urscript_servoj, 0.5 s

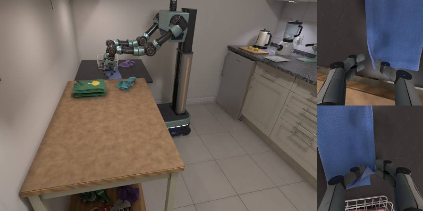R joints 41 -12 52 -2 -81 5, 665 -88 11, 21 15 -97, 98 3 21, 23, tips 0 -20 145, 12 19 147, -12 20 147. L joints 42 -13 51 -3 -81 5, 666 86 11, 20 -14 -97, -98 4 -21, 22, tips 0 20 145, 12 -19 147, -12 -19 146. Torso joints 691. Base. Camera 757 1735 632, -29 -82 -50, -95 31 5
servoj([0.7228, -0.2153, 0.9129, -0.0405, -1.4170, 0.0798]) # right
rq_move(209) # right
set_thumb([0.000, -0.020, 0.145]) # right
set_index([0.012, 0.019, 0.147]) # right
set_middle([-0.012, 0.020, 0.147]) # right
servoj([0.7372, -0.2202, 0.8890, -0.0466, -1.4158, 0.0817]) # left
rq_move(210) # left
set_thumb([0.000, 0.020, 0.145]) # left
set_index([0.012, -0.019, 0.147]) # left
set_middle([-0.012, -0.019, 0.146]) # left
set_torso([0.691])
set_base([0.000, 0.000, 0.0000])

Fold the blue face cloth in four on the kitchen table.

servoj([0.7165, -0.2326, 1.0858, -0.0519, -1.6100, 0.0843]) # right
rq_move(208) # right
set_thumb([0.000, -0.021, 0.145]) # right
set_index([0.012, 0.020, 0.147]) # right
set_middle([-0.012, 0.019, 0.147]) # right
servoj([0.7262, -0.2403, 1.0704, -0.0602, -1.6102, 0.0850]) # left
set_base([0.000, 0.000, -0.0002])
